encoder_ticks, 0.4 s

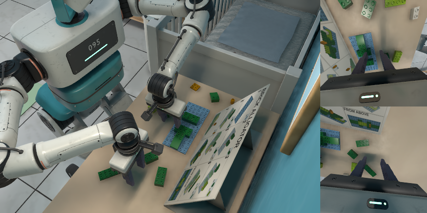R joints 98 42 -92 102 -84 92 -132, 460 -180 117, 1 0 -100, 21 -98 0, 54. L joints 104 13 -108 99 102 -87 0, 405 67 69, -3 22 -98, -99 -14 -1, 47. Torso joints 246. Base. Camera 799 -419 977, -41 45 -79, 77 64 -4
3159,2521,1004,3209,1092,3091,550,54,3234,2200,821,3169,3204,1062,2043,47,246,0,0,2048

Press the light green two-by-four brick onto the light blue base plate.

3158,2521,1003,3210,1091,3090,551,54,3266,2395,828,3507,3152,1158,2095,39,247,0,0,2048
